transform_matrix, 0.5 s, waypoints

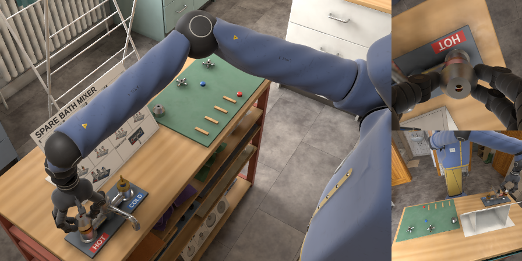R 778 313 115, 0 1 -100, 53 85 1, 40, tips 0 -32 175, 15 31 177, -15 30 177. Base. Camera 175 694 1192, 33 -58 -74, -88 -48 -1
matrix: -0.846 0.533 -0.001 0.778 0.533 0.846 0.012 0.313 0.007 0.010 -1.000 0.115; gripper: 0.040; thumb: 0.000 -0.032 0.175; index: 0.015 0.031 0.177; middle: -0.015 0.030 0.177
base: 0.000 0.000 0.000

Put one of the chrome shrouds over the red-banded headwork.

matrix: -0.846 0.534 -0.001 0.778 0.534 0.846 0.013 0.313 0.008 0.010 -1.000 0.103; gripper: 0.025; thumb: 0.000 -0.005 0.165; index: 0.015 0.008 0.170; middle: -0.015 0.009 0.171
